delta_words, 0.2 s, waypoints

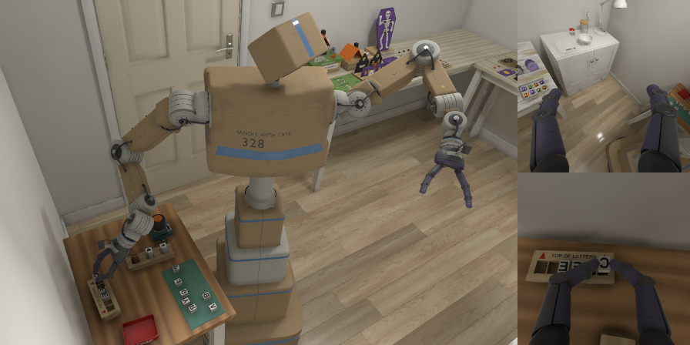R -452 1165 757, -59 70 -39, -55 0 83, 12, tips 0 -14 146, 0 15 146. L 603 774 813, -20 50 -84, -97 -23 10, 126, tips 0 75 146, 0 -74 147. Base. Camera 1229, 5 66 75, 100 -7 0

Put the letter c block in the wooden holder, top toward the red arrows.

R right 2 down 9 near 1 cw 1 close 12t500514494i500479491 L right 0 B500500500
